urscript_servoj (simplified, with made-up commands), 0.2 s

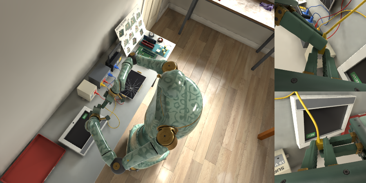R joints 71 30 -75 118 73 -83 115, 466 -1 195, 42 45 -79, 0 87 50, 14. L joints 67 35 -72 91 128 -55 48, 493 8 190, 0 -87 -50, -1 50 -87, 12. Torso joints 368. Base. Camera 350 618 1525, -7 -51 -86, -98 -12 15
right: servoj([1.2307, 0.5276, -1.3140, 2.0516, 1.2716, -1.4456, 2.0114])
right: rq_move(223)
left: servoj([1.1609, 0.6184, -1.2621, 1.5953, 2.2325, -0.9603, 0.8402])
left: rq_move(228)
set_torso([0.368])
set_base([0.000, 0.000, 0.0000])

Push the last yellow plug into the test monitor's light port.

right: servoj([1.2308, 0.5257, -1.3151, 2.0501, 1.2707, -1.4484, 2.0141])
right: rq_move(254)
left: servoj([1.1613, 0.6208, -1.2619, 1.5982, 2.2328, -0.9609, 0.8408])
left: rq_move(193)
set_base([0.000, 0.000, -0.0002])
